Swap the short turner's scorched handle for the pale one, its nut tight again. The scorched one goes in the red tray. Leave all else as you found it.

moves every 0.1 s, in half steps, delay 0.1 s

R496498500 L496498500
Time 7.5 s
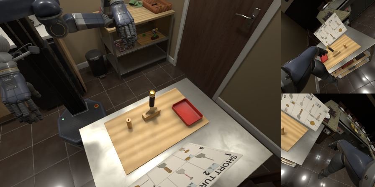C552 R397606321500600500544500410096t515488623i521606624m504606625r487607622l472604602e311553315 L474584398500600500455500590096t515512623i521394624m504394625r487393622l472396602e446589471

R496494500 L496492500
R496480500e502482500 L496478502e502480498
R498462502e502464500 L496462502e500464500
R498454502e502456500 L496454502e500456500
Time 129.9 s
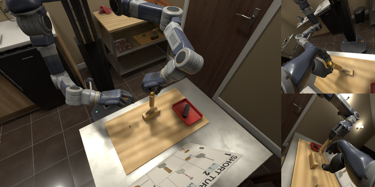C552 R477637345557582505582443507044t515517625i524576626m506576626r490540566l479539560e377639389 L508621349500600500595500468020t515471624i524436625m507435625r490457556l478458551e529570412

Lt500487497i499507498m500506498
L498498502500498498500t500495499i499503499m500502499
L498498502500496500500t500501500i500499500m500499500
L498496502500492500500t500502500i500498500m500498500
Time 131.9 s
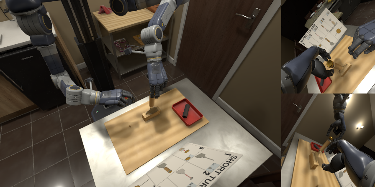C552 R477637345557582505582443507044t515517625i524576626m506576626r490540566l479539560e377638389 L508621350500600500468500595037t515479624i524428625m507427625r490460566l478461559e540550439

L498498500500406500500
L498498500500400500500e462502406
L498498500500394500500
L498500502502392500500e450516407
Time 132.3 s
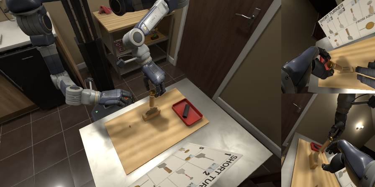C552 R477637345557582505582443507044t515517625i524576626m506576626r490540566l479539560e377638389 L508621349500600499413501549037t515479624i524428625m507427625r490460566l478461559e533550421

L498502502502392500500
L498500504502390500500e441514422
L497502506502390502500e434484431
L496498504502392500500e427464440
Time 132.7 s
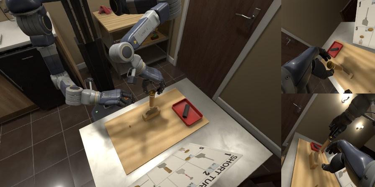C552 R477637345557582505582443507044t515517625i524576626m506576626r490540566l479539560e377638389 L508621349500600499405500469037t515479624i524428625m507427625r490460566l478461559e521551405

L496496502500396500500e434474451
L498496500500414500500
L500498500500438502500e476512479
L500500502500466502500
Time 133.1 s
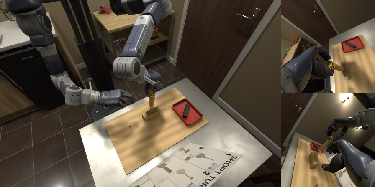C552 R477637345557582505582443507044t515517625i524576626m506576626r490540566l479539560e377639389 L508621349500600500443500418037t515479624i524428625m507427625r490460566l478461559e511549397

L500498504500488500500
L498500504
hold
Lt500497500i500503500m500503500
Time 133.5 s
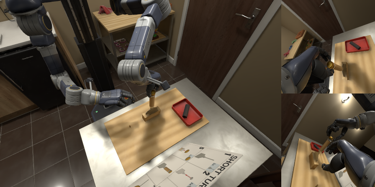C552 R477637345557582505582443507044t515517625i524576626m506576626r490540566l479539560e377639389 L508621349500600500447500415037t515479624i524428625m507427625r490460566l478461559e511549397

Lt500495500i500504500m500505500
Lt500495500i500504500
Lt500496500i500504500m500505500
Lt500496500i500504500m500505500
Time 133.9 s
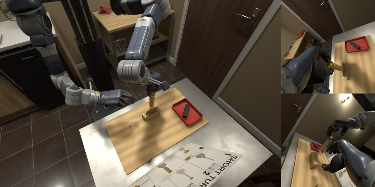C552 R477637345557582505582443507044t515517625i524576626m506576626r490540566l479539560e377639389 L508621349500600500447500415027t515474624i524432625m507433625r490460566l478461559e511549397

Lt500496500i500504500m500505500
Lt500501500i500504500m499500500
Li500504500
Lt500496499i499500500m500502499
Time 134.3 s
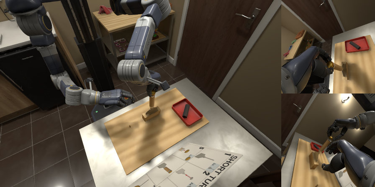C552 R477637345557582505582443507044t515517625i524576626m506576626r490540566l479539560e377639389 L508621349500600500447500415024t515475625i524436625m506434626r490460566l478461559e511549397

Lt500489498i499503499m500506498r500499499l501500499
L498498502500502500500t501488497r500500497l501500497
L498498502500520500500t501491498i499504499
L500498502500544500500t501490497i499505498m500506498r500500497
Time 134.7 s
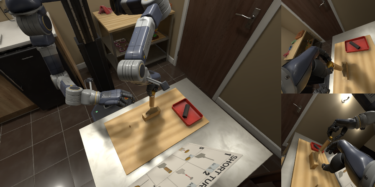C552 R477637345557582505582443507044t515517625i524576626m506576626r490540566l479539560e377639389 L508621349500600500442500419021t516472624i524436625m506436625r490460563l479461557e511549397

L500498504498572500500t500489497i499506498m500507498r500500497l500500498e512464519
L498498504498594500500m500506498l501500498
L498498504500606500500t499487497m500506498r500500497l501499498
L500498502500608500500t499485496i499506498m500507497l500499498
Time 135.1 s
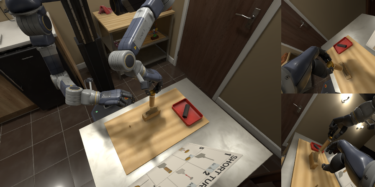C552 R477637345557582505582443507044t515517625i524576626m506576626r490540566l479539560e377639389 L508621349500600500404500471021t516472624i524437625m506436625r490460560l479460555e516541404

L500498502500606500500t499484496i499507498r500499497l500500498e553484563
L498498504500606500500t499483495i499508498m500508497l500500498e564506574
L498498502500608500500r500499498l500499498
L500498502498608500500e567522595
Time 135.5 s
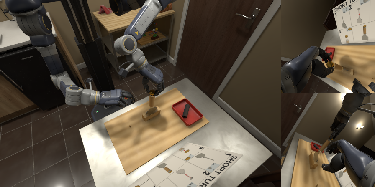C552 R477637345557582505582443507044t515517625i524576626m506576626r490540566l479539560e377639389 L507621349500600501413500550020t516472624i524437625m506436625r490459557l479459552e529539420

L500498502498604500500e567550599
L500498502500602500500r499499499l500499499
L500498502500592500500e537542579
L500498502498578502500e527550561
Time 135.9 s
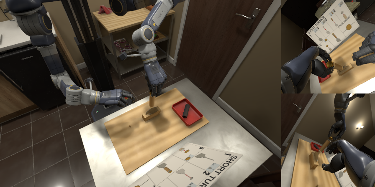C552 R477637345557582505582443507044t515517625i524576626m506576626r490540566l479539560e377638389 L508621350501600501472500596020t515472624i524437625m506436625r490458556l478458551e540548439

L500500500498570502500r500498499
L500498500498568502500
L500498500500566500500
L500498500500566500500e506554503
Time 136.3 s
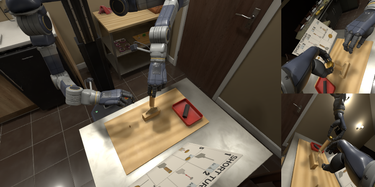C552 R477637345557582505582443507044t515517625i524576626m506576626r490540566l479539560e377639389 L508621349501600500523500597020t515472624i524437625m506436625r490457555l478458551e543557446

L498498500500572500500e502560486
L498498500500580500500e494560466
Re502504496 L498498502500588500500
L498500502500596500500e480534426
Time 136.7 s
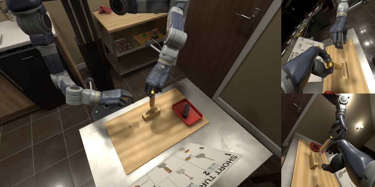C552 R477637345557582505582443507044t515517625i524576626m506576626r490540566l479539560e377638389 L508621349500600500573500568020t515472624i524437625m506436625r490457555l478458551e542570441

L496500500500604498500
L498498500500608498500e458500394
L496498502502606498500
L496498502500586498500
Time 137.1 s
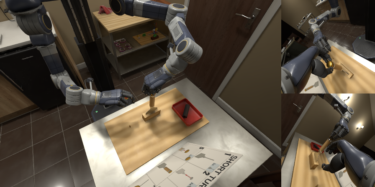C552 R477637345557582505582443507044t515517625i524576626m506576626r490540566l479539560e377638389 L508621349500600500600500497020t515472624i524437625m506436625r490457555l478458551e534571421

L498498502500562498500e461484436
L500496502502534498500
hold
hold
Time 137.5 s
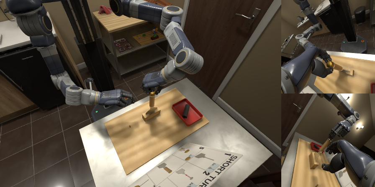C552 R477637345557582505582443507044t515517625i524576626m506576626r490540566l479539560e377639389 L508621349499600500595501468020t515472624i524437625m506436625r490457555l478458551e529569412

hold
hold
hold
hold
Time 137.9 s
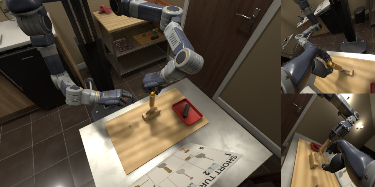C552 R477637345557582505582443507044t515517625i524576626m506576626r490540566l479539560e377639389 L508621349500600500595500468020t515472624i524437625m506436625r490457555l478458551e529569412

L496496502
hold
L498496502
hold
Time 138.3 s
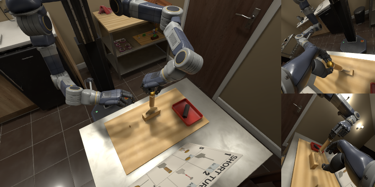C552 R477637345557582505582443507044t515517625i524576626m506576626r490540566l479539560e377639389 L508621349500600500595500468020t515472624i524437625m506436625r490457555l478458551e529569412

hold
hold
hold
Le496514496
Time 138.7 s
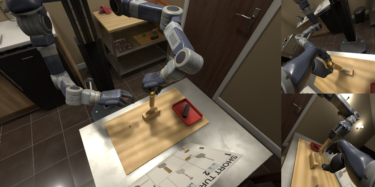C552 R477637345557582505582443507044t515517625i524576626m506576626r490540566l479539560e377639389 L508621349500600500595500468020t515472624i524437625m506436625r490457555l478458551e529569412

Li499507498m499509496e494528497
Lt500491498i499504499m500505498
Lt500499500i500501500m500501500
L498498502500498498500t500501500i500499500m501499500
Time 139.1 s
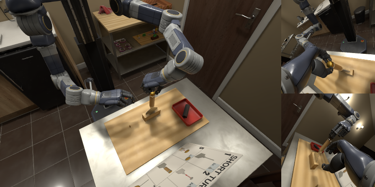C552 R477637345557582505582443507044t515517625i524576626m506576626r490540566l479539560e377639389 L508621349500600500595500468022t515473624i524436625m506436625r490457555l478458551e529573412

L498498502500496500500t500502500i500497500m500497500
L498498502500486500500t500503500i500496500m500496500
L498498502498466500500t500506500i500493500m500492500r500501502l500501501e521502530
L498498504498442500500i500494500m500494500r500502504l500502504
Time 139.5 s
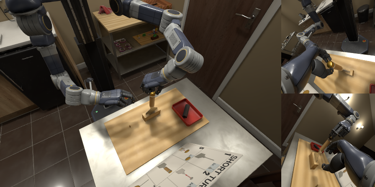C552 R477637345557582505582443507044t515517625i524576626m506576626r490540566l479539560e377639389 L507621349500600500598500481030t515476625i524432625m506431626r490457556l478458551e531573416

L500500504500416500500t500503500r500503505l501503504
L500500502500400500500r500501506l501501505
L498498502498394500500r500501503
L496496502498396500500r500500502l500500503e528504588
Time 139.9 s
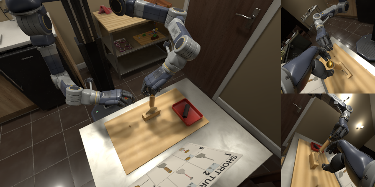C552 R477637345557582505582443507044t515517625i524576626m506576626r490540566l479539560e377638389 L508621349501600500587499549037t515480624i524428625m506427626r490459562l479460557e540578435

L496498502498402502500r500500502
L496498500498408500500r500500502l500500502
L496498500498416500500r500500502e509460529
L496498500498422500500r500500502l501500501e505466511
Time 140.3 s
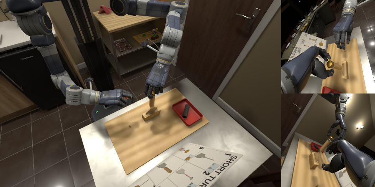C552 R477637345557582505582443507044t515517625i524576626m506576626r490540566l479539560e377638389 L508621349501600500536500593037t515479624i524428625m506427626r490460565l478460559e543573446

L498498502500422502500
L498500502500422502500
L498498500500420500500
L496498500500414500500
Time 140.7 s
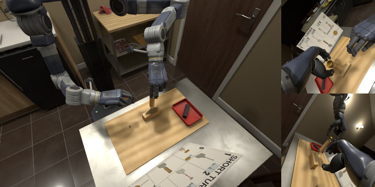C552 R477637345557582505582443507044t515517625i524576626m506576626r490540566l479539560e377639389 L508621349500600500478500598037t515480624i524428625m506427626r490460566l479461559e543568443

L498498500500402500500e477494418
L498500500500394498500
L498500500500392498500e456498394
L498500500502392500500
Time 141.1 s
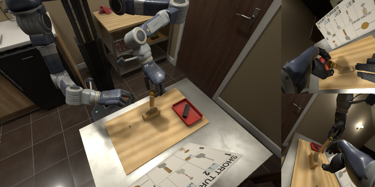C552 R477637345557582505582443507044t515517625i524576626m506576626r490540566l479539560e377638389 L508621349500600499417500555037t515480624i524428625m506427626r490460566l479461559e537568425

L496498502502392500500e443480404
L496500504502392500500e436440412
L498498504502390500500e436430426
L496498502502390500500e433442437
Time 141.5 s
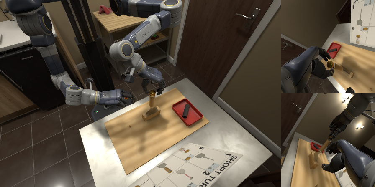C552 R477637345557582505582443507044t515517625i524576626m506576626r490540566l479539560e377639389 L508621349500600499403500477037t515480624i524428625m506427626r490460566l479461559e524559407

L498498502502392500500e434452447
L498496502500406500500e443466458
L498496500500428500500e457478472
L498498502500454502500
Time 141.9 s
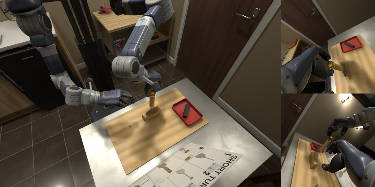C552 R477637345557582505582443507044t515517625i524576626m506576626r490540566l479539560e377638389 L507621349501600500440501420037t515480624i524428625m506427626r490460566l479461559e512550398

L500498504498480502500e491498493
hold
hold
hold
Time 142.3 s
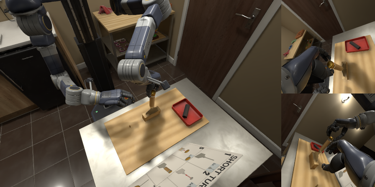C552 R477637345557582505582443507044t515517625i524576626m506576626r490540566l479539560e377639389 L508621349500600500447500415037t515480624i524428625m506427626r490460566l479461559e511550397

hold
hold
L500500502
hold
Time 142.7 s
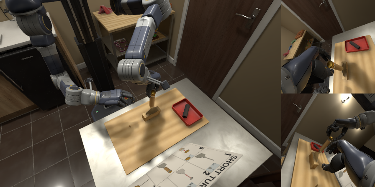C552 R477637345557582505582443507044t515517625i524576626m506576626r490540566l479539560e377639389 L508621349500600500447500415037t515480624i524428625m506427626r490460566l479461559e511550397

hold
L498500502t500495500i499504500m500505500
Li499505500
Lt500495500i500505500m500506500
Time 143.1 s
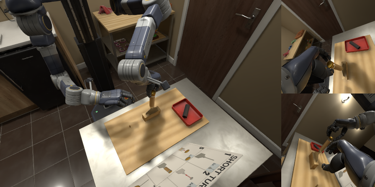C552 R477637345557582505582443507044t515517625i524576626m506576626r490540566l479539560e377639389 L508621349500600499447500415030t515476624i523431625m506431626r490460566l479461559e511550397

Lt500495500i500505500m500506500
Lt500496500i500505500m500506500
Lt500498500i500505500m500506500
Lt500496499i500502499m500502499
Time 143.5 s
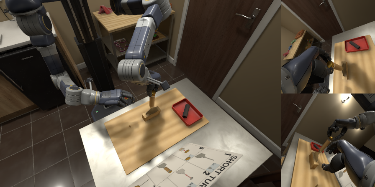C552 R477637345557582505582443507044t515517625i524576626m506576626r490540566l479539560e377639389 L508621349500600499447500415023t515474625i524435626m507436626r490460566l479461559e511550397

Lt501489497i499504498m500504497r500500498l500500498
Lt502482495i499506498m499506497r500500497
Lt502482495i499508498m499508497l500500497
L498498504500504500500r500500497
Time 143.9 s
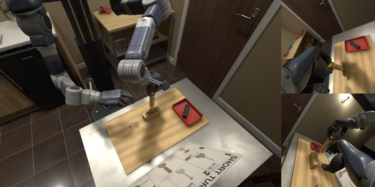C552 R477637345557582505582443507044t515517625i524576626m506576626r490540566l479539560e377639389 L508621349500600500447499415021t515471624i524435625m506436625r490460563l479461557e511550397

L500498504500522500500i499509498m500509497r500500497l501499498
L500498502500546498500l501499498
L500498502500574498500t501483495m500508497r500500497l500499498e512468519
L498498502500596500500
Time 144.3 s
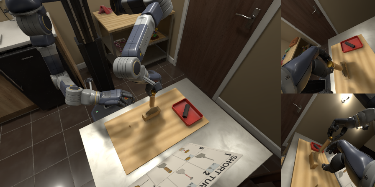C552 R477637345557582505582443507044t515517625i524576626m506576626r490540566l479539560e377639389 L508621349500600499422500438020t517472624i524436625m506437625r490460560l479460555e513546400

L500498504500606500500t499483495m500507497r500499497l500500498e531456543
L500498504500608500500
L498498504500606500500i498508497l500499498e553486563
L498498502500606500500r499499498l500499498
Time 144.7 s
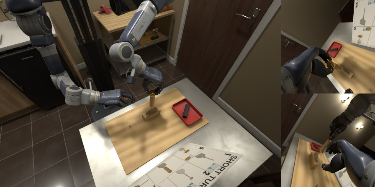C552 R477637345557582505582443507044t515517625i524576626m506576626r490540566l479539560e377639389 L508621349500600500401500513020t516471624i524436625m506437625r490459557l479459552e522539411

L500498502500608500500e563510584
L498498502500606500500e568532593
L498498502498600500500r500498499e563544596
L498498502498596500500e552554593
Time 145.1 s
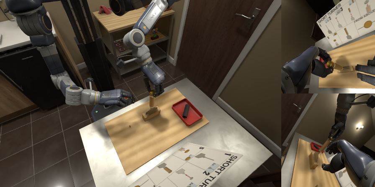C552 R477637345557582505582443507044t515517625i524576626m506576626r490540566l479539560e377639389 L508622349500600500440500580020t516471624i524436625m506437625r490458556l478458551e536544431

L500498502500586500500
L500498500500574502500
L500498500500568502500
L500498500498566502500
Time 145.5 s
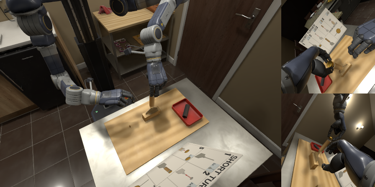C552 R477637345557582505582443507044t515517625i524576626m506576626r490540566l479539560e377639389 L508622350501600501496499600020t516472624i524436625m506437625r490457555l478458551e541550443

L500498500498564502500
L500498500500564500500e509550507
L498498500500570500500e503554490
L496498500500578500500t498483495
